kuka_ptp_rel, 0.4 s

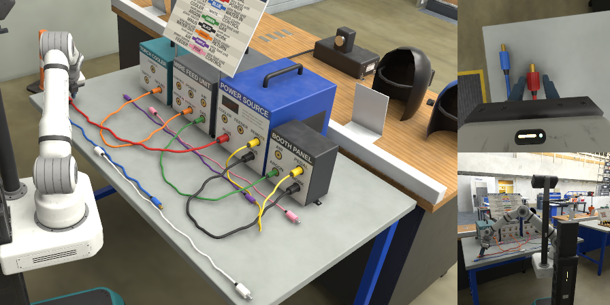R joints -77 44 84 22 34 -47, 167 689 28, -13 37 -92, 95 32 0, 37. Torso joints 459. Base. Camera 35 -1289 1162, 33 74 -59, 93 -36 7

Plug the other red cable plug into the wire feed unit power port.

PTP_REL {A1 0.07, A2 0.67, A3 0.19, A4 0.55, A5 -0.78, A6 -0.69}
